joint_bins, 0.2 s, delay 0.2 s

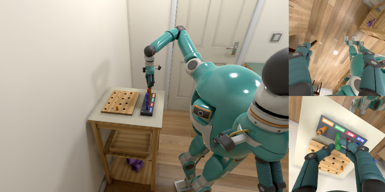R joints 58 123 -43 133 -66 74 117, 296 -388 1006, 1 0 -100, -10 99 0, 9, tips 0 -13 146, 12 13 147, -12 12 147. L joints 28 127 15 106 -47 103 -60, 317 371 1203, 0 0 -100, 0 -100 0, 126, tips 0 75 145, 12 -74 147, -12 -74 147. Torso joints 457. Base. Camera 562 499 1525, -21 -81 -55, -97 26 -1

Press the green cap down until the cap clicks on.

129 129 129 128 129 129 128 0 128 128 128 128 128 128 128 128 129 128 128 128 128 128 128 128 255 128 128 128 128 128 128 128 128 128 128 128 128 128
